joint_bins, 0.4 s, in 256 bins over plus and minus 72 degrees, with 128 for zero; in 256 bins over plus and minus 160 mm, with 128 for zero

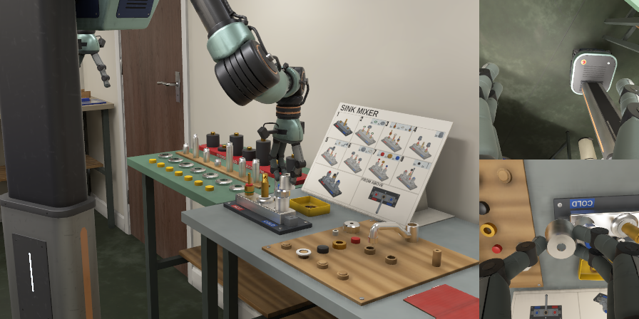R joints -23 38 113 35 -86 -49, 310 -378 139, 0 0 -100, 45 89 0, 28, tips 0 -22 145, 12 23 146, -12 23 147. L joints -43 141 118 -69 30 -52, 411 361 323, 0 0 -100, 0 -100 0, 126, tips 0 75 145, 12 -74 147, -12 -74 147. Torso joints 944. Base. Camera -973 -981 531, 84 48 -24, 50 -87 0

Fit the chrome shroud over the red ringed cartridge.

148 90 128 95 103 114 26 128 128 128 128 128 128 128 128 128 128 128 128 128 128 128 255 128 128 128 128 128 128 128 128 128 128 128 128 128
